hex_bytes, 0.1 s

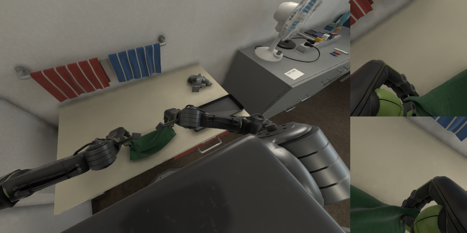R -31 527 283, -13 99 -6, -42 0 91, 0, tips 17 44 123, 24 56 126, 6 54 124, -10 43 56, -22 42 51. L -215 526 198, 13 99 6, 43 0 -90, 0, tips 15 -41 123, 23 -53 125, 5 -52 124, -10 -43 56, -22 -41 51. Base. Head -26 57. Camera 1349, 0 84 54, 100 0 0

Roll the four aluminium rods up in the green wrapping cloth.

8017F481A800800800FFF80080080080080080080080080080080080080080080080281181A800800800FFF800800800800800800800800800800800800800800800800800800800800
